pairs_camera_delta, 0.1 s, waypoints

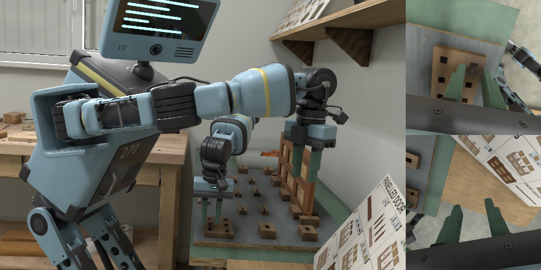R 233 91 859, -6 98 18, 57 18 -80, 35. L 23 244 1081, -7 98 19, -100 -6 -1, 26. Base. Camera 504, 6 -98 -18

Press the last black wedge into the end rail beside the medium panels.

R: position x=+0 y=+0 z=+0 rotation rx=+0.0 ry=+0.0 rz=+0.1 grip=+1 | L: position x=-1 y=+8 z=+1 rotation rx=-0.4 ry=+0.2 rz=+0.1 grip=-26 | base forward=+0 left=+0 turn_left=+0.0
